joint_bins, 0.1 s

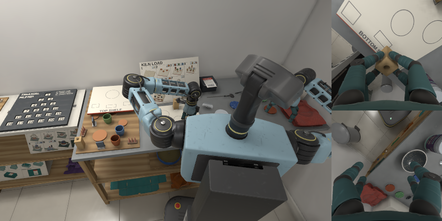R joints 73 80 -57 122 96 -106 -19, 382 -329 251, 0 0 -100, 50 87 0, 98, tips 19 -57 131, 19 57 131, -19 57 131, -19 -57 131. L joints 96 42 -107 118 -92 77 50, 395 124 115, -1 1 -100, 91 -42 -1, 7, tips 19 11 130, 19 -12 131, -19 -16 131, -19 16 131. Torso joints 753. Base. Camera -329 189 918, 69 7 -72, 12 -99 2

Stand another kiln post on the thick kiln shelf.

128 128 128 128 128 128 128 225 128 128 128 128 128 128 128 128 128 128 128 128 124 113 130 116 128 127 128 0 128 128 128 128 128 128 128 128 128 128 128 128 128 128 128 128
